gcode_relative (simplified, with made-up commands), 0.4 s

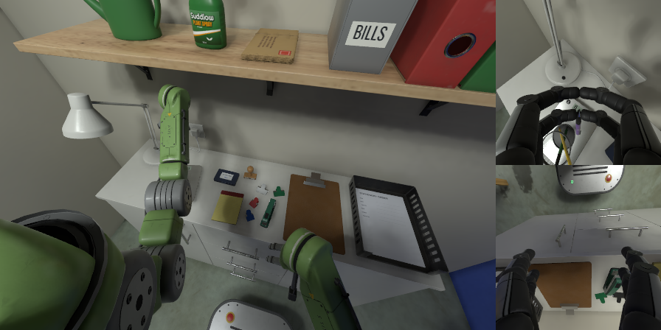R 305 -71 110, 23 -5 -97, 4 100 -4, 126, tips 18 -74 147, 18 74 147, -18 74 147, -18 -74 147. L 652 500 228, 32 47 -82, 73 -67 -10, 0, tips 19 8 130, 18 -5 130, -18 -8 131, -18 11 131. Camera 109 23 732, 64 17 -74, 26 -97 0

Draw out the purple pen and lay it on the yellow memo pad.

T1 G91 G1 X0.0 Y-0.5 Z0.0
T2 G91 G1 X-24.5 Y-84.9 Z-24.0 A-4.3 B-1.2 C-8.5 S0.0
